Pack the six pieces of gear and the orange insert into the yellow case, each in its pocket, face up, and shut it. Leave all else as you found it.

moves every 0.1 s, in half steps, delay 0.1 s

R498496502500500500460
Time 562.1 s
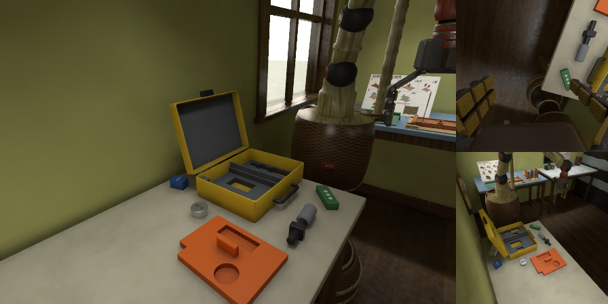C522 R606539379500600500406500534132e616429476

R486500503500496500460
R466508503500490500460
R433518504500478500500
R404528502500462500460
R384538502500448500460
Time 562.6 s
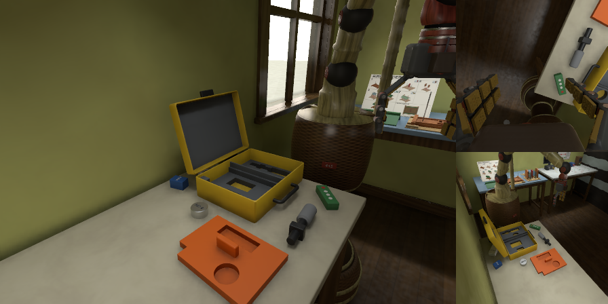C522 R597542379500600500403500524116e613430475

R378544501498438500460
R380546501498432500460
R386548501498428500460
R392556500498428500460
R394562500498428502465
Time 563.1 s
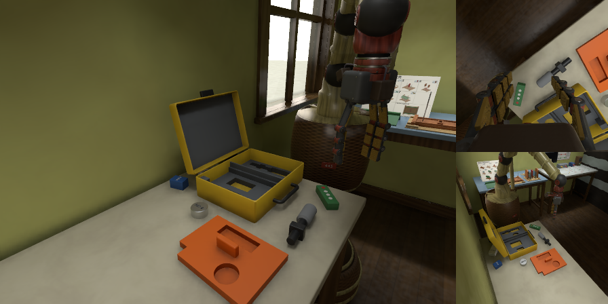C522 R567554378501600500406501467070e600437468

R398576501498430502500
R404590502498432502500
R421602502498442502500
R445604501498458502500
R472590502498474502500
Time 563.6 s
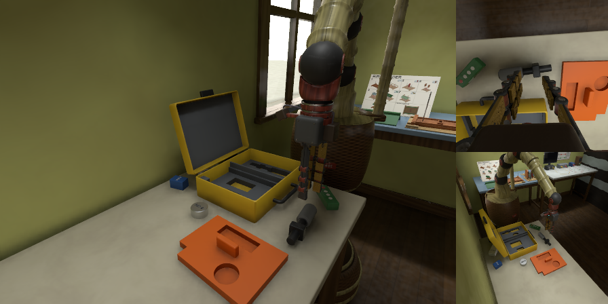C522 R544577378501600501438501422039e585451459

R490566502
R500534502
R502512502
hold
hold
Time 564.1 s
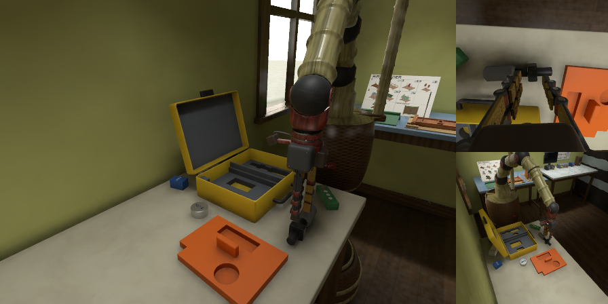C522 R542589378500600500444500417040e581459455

hold
hold
R503494504
hold
hold
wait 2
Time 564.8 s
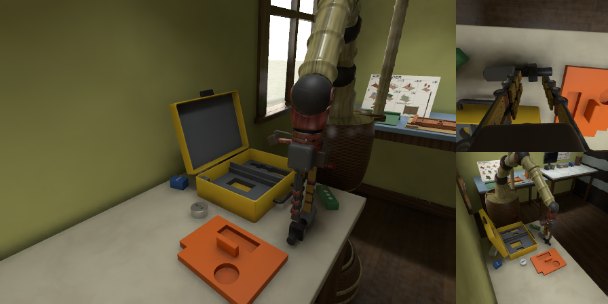C522 R542589378500600500444500417040e581459455

R498510500
R498524500
R500536502
R500536502498500500492
R500530502
R501520504
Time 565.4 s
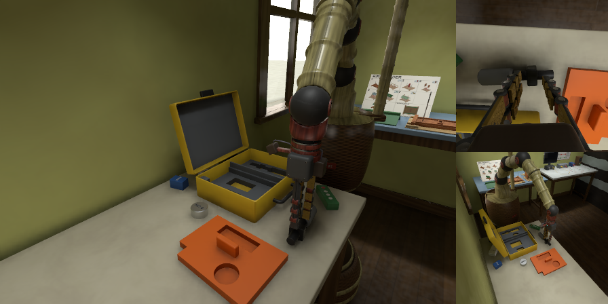C522 R542596378500600500444500417040e580463453

R503508504
R500500502
hold
R500498502500500500481
hold
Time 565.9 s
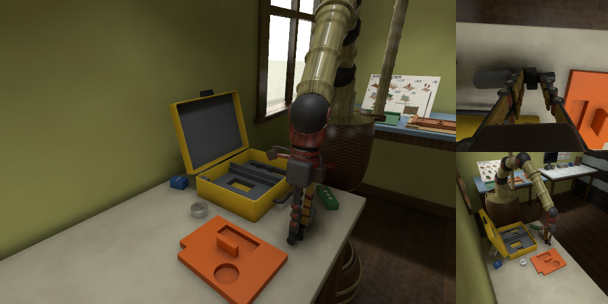C522 R542599378500600500444500417031e579464452

hold
hold
hold
hold
hold
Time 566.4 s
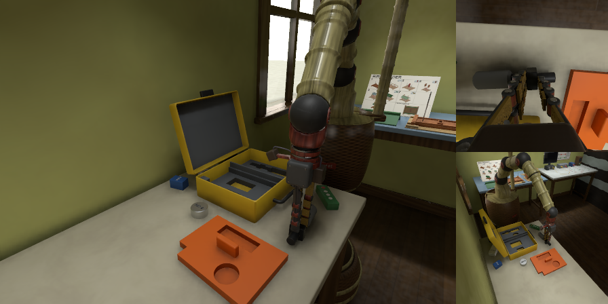C522 R542599378500600500444500417021e580465452

hold
R500476502
R499452506500502500500
R498420519500510500500
R496404540500522498500
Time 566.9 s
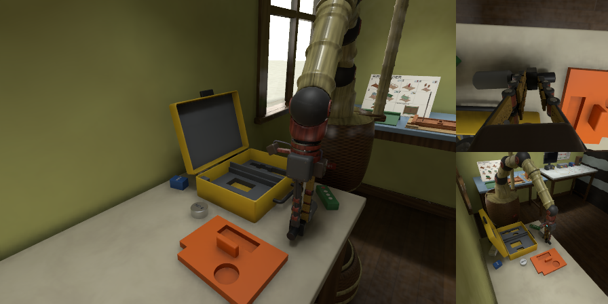C522 R542594378500600499443499418021e580462453

R490404571500536498500
R486418601502550500500
R483442622502560500500
R482460626502566500500
R482480628504568497500
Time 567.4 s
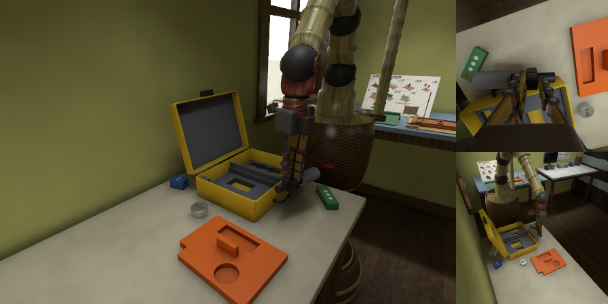C522 R539574400499600498416498446021e583443471

R482488626504570497500
R483494624504570499500
R485496624502570500500
R485496626502570500500
R484498630502570500500
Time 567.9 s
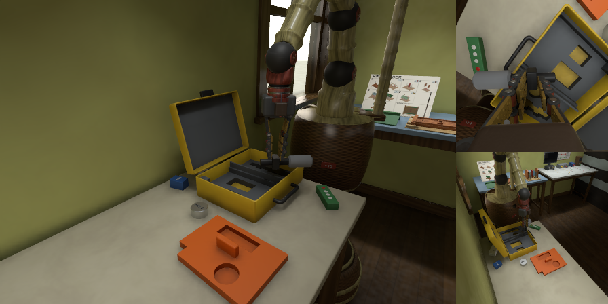C522 R534573431500600498400500504021e584433489

R483502632504568499500
R483512632504564499500
R485530624504556499500
R486548609502546500500
R491560575502528500500
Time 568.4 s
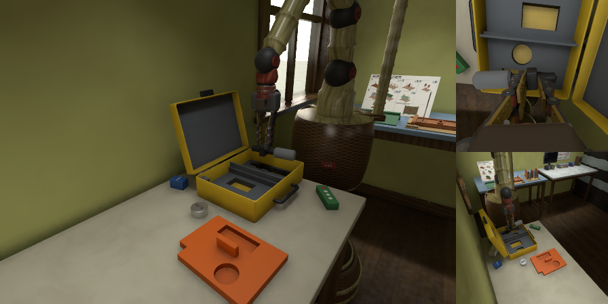C522 R530577463500600499417501555021e584428504

R496560542502514502500
R501550514
R503534504
R502514502
hold
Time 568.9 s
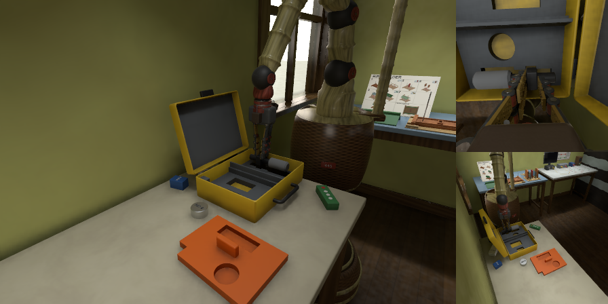C522 R529590470500600500423499563021e577433503

R503498504
hold
hold
hold
hold
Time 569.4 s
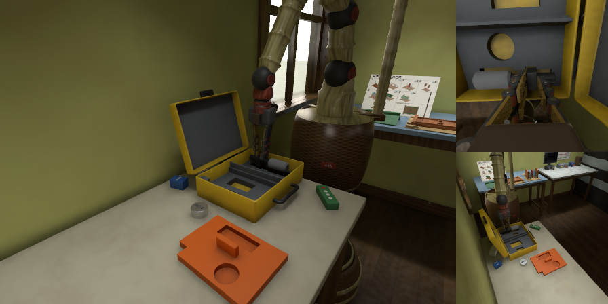C522 R529590471499600500422499563021e576434503

R504496501
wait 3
R504498501
R504502501
R506506501
R504508501
R502508502
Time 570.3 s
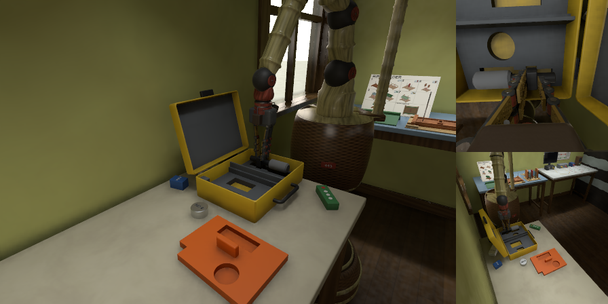C522 R529591471500600500422499563021e576434503

R502508502
R502508502
R502508502
R502506500
R502506500
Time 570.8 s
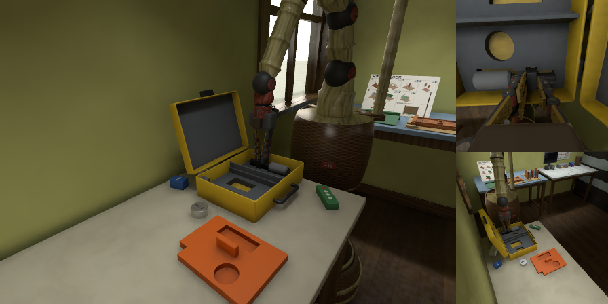C522 R530595471500600500422500563021e574436501

R502508502
R502508502
R502506502
hold
hold
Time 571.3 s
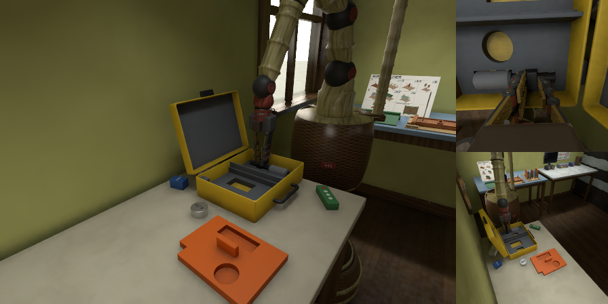C522 R529597471500600500422500563021e573438500

hold
R502496502500502500510
R502496502500502500509
hold
hold
hold
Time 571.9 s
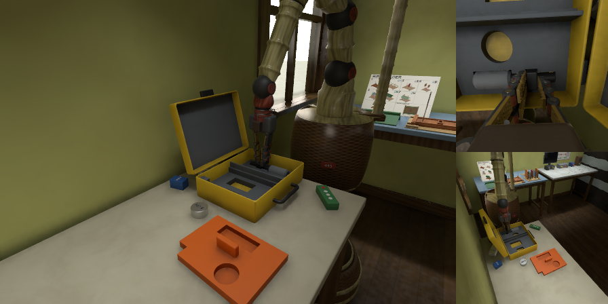C522 R529598471500600500423499564021e572438500

hold
R502494502
R502482502
R502464500500498500500
R502438500
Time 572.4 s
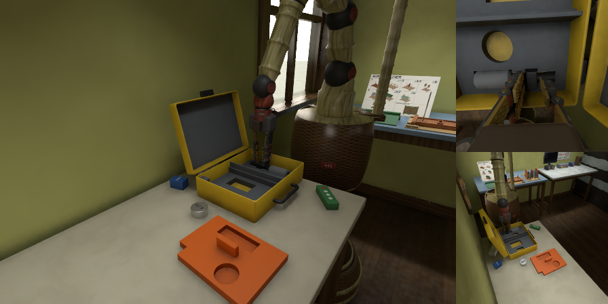C522 R530596471500600500423500564030e573437501

R502418502
R502394502503500505500
R500378500506500509509
R502368500510500510500
R500366498513500512500
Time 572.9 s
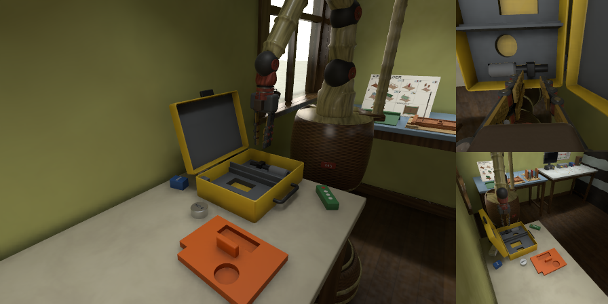C522 R530575471496600502423496563030e587426509

R491366498513500514500
R481368498513502516500
R465372499516502517500
R449380499516500517500
R424394498515500515500
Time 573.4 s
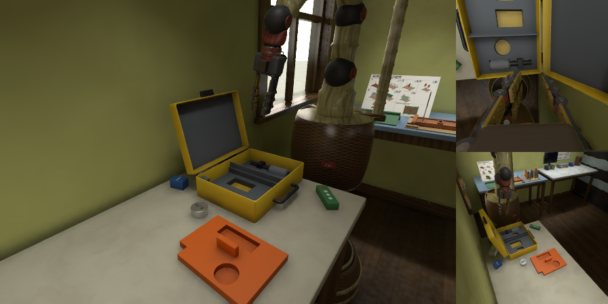C522 R526542470484598512424479562039e604417518

R403412496515500515500
R385438496513500514500
R377458497511500514500
R380480501508500511500
R394490500506500509500
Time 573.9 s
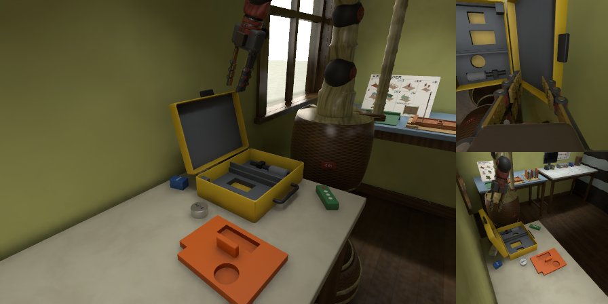C522 R502523469472593523428464559039e596418514

R420498500
R449498500
R476498501
hold
hold
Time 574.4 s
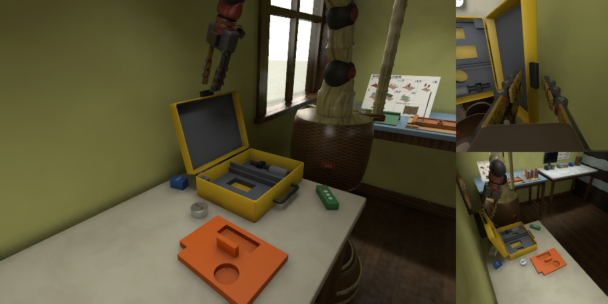C522 R483522469470592526429460558039e585423508

hold
hold
R499510506
R496522511
R493530516
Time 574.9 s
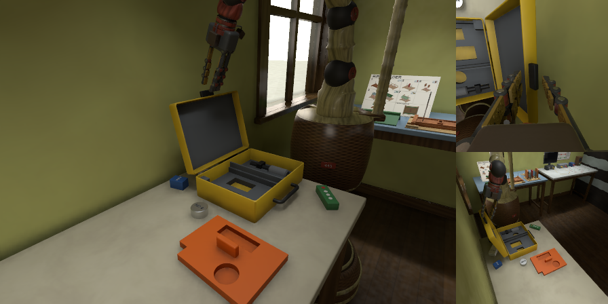C522 R483523469469592526429460558039e585423508

R495530513
R505524503
R516512490
R528496480
R537490474
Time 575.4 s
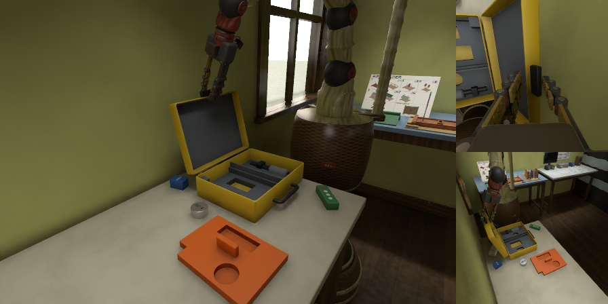C522 R482530470469592526429460558040e583424507

R543488471
R542488469
R541490469
R541490471
R541492471
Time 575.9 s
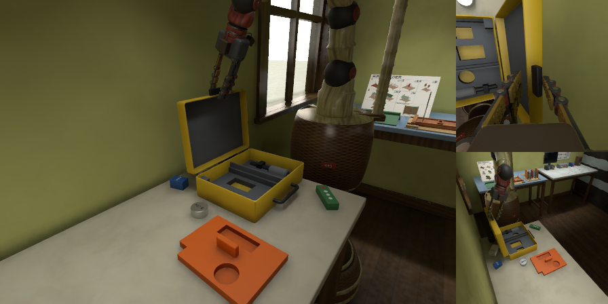C522 R491528463468591526429459558040e588423506

R541494471
R541496469500500500500
R539496471
R532498477
R525498484
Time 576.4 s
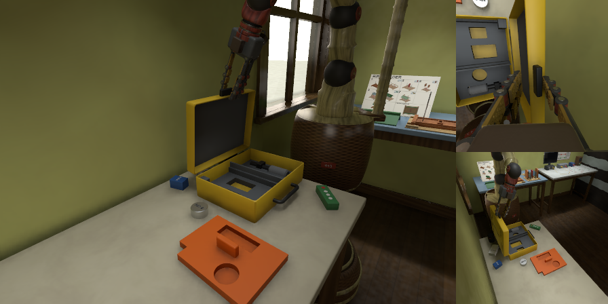C522 R501527455468591526430459558039e591422504

R520500488
R516498490
hold
R500494502
R493490508
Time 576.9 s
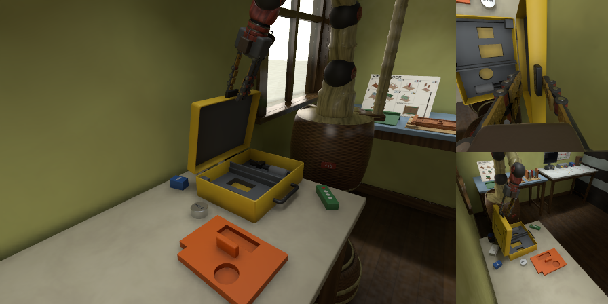C522 R505528451468591526429459558039e593422503

R492486510
R496488509
hold
hold
hold
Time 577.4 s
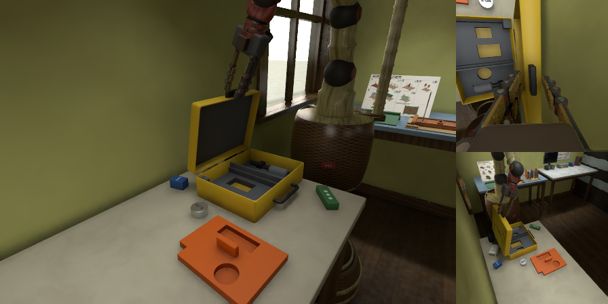C522 R504526453469591526429459558039e593422504

R502480502
R501464504
R495446513498494498500
R486442530497486496500
R469454556495472495500
R457478576494462493500
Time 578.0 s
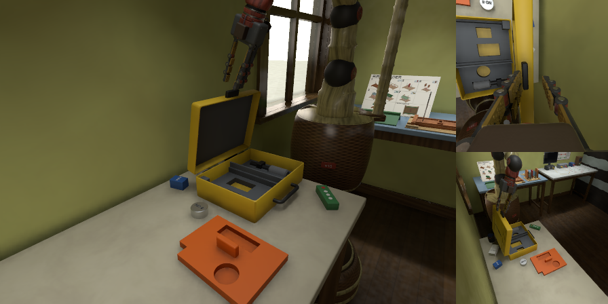C522 R502517455469592523426461555039e595420508

R457510587494454489500
R464534581494450489500
R474554569494450489500
R484562559496450489500
R492566551498448488500
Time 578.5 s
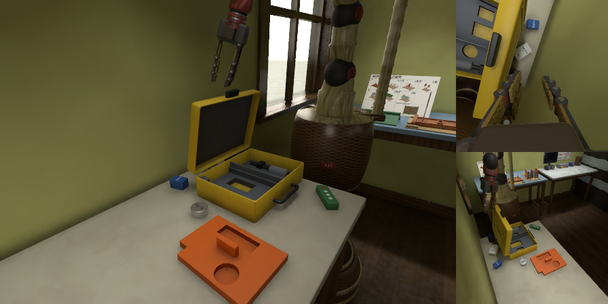C522 R492521474471596506407471524039e596418519

R498568547498448488535
R505568544498448488500
R513570542499448488500
R524572536501448487500
R531572530503448487500
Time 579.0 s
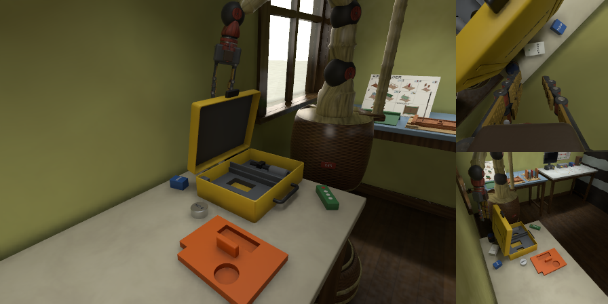C522 R491540486483598493403482481039e588420522

R538576525504448489500
R539580522506450489500
R532578514506456491500
R520574506504462491500
R508566500503470493500
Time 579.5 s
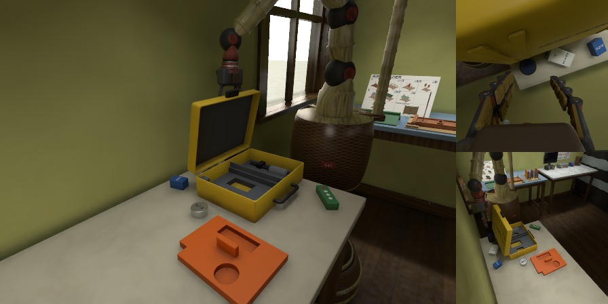C522 R499560491497600493419493441074e579425521

R502560498503474495500
R497554496504478497500
R499554496504482497500
R500548498502488498500
R500536500502494500500
